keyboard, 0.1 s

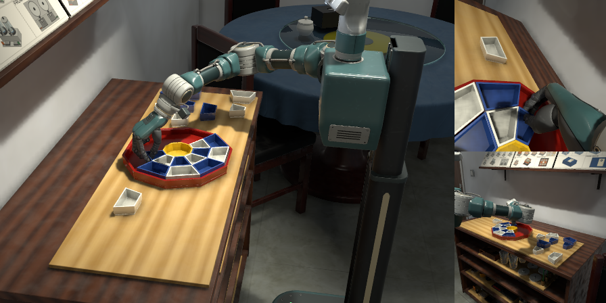R -209 892 1528, 1 100 2, -91 2 -41, 0, tips 15 39 124, 24 53 125, 6 54 125, -10 43 56, -22 42 51. Base. Camera 944, 1 49 87, 100 -3 0

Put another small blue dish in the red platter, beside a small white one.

> r1
